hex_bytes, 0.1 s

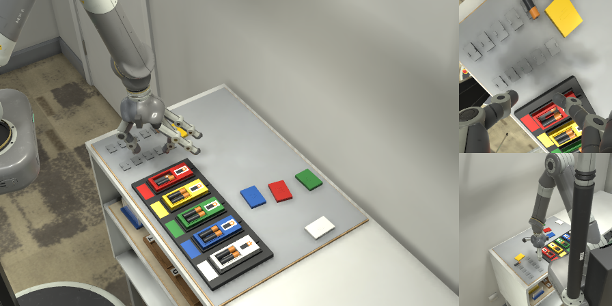R -235 1162 1247, 5 100 0, 100 -5 -6, 57, tips 0 -41 176, 30 124 157, 0 39 178, -30 124 157. Base. Camera 1248, -2 69 72, 100 2 0

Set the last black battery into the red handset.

8FB7C27FD81E7E9987A07800800800800800800800800800800800800800800800
